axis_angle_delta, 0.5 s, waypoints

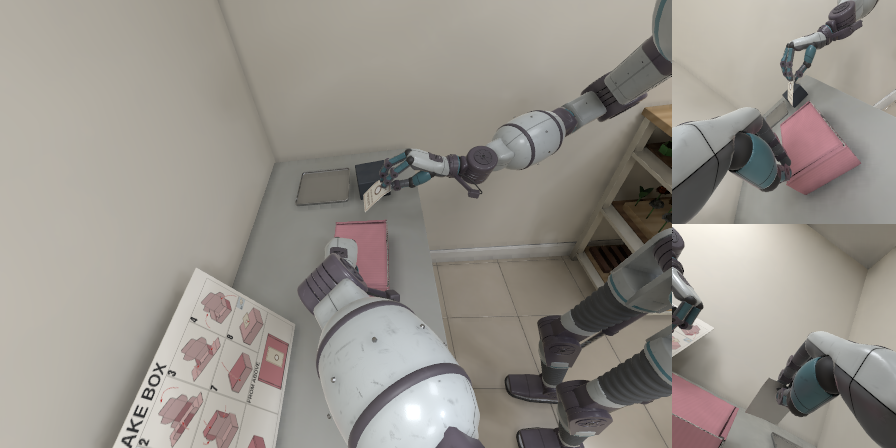R 562 -296 974, 86 10 -50, 50 3 86, 0, tips 22 50 152, 30 65 154, 6 68 154. L 660 13 949, 20 -18 -96, -9 98 -20, 0, tips 21 -50 152, 26 -66 155, 8 -54 85. Base. Camera 515 432 1549, 21 -69 -69, -98 -13 -17

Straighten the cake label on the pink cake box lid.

right position: 3.0 11.4 -0.7; rotation: 0.06 -0.94 -0.32 5.0; thumb: 0.1 0.8 -0.3; index: 0.0 -0.8 -0.3; middle: 0.0 -0.3 -0.2
left position: 0.9 -1.9 -0.2; rotation: -0.10 0.62 -0.78 2.0; gripper: 0.0; thumb: 0.0 -0.3 0.0; index: 0.0 0.3 -0.1; middle: 0.0 0.0 0.0
base: 0.0 0.0 0.0
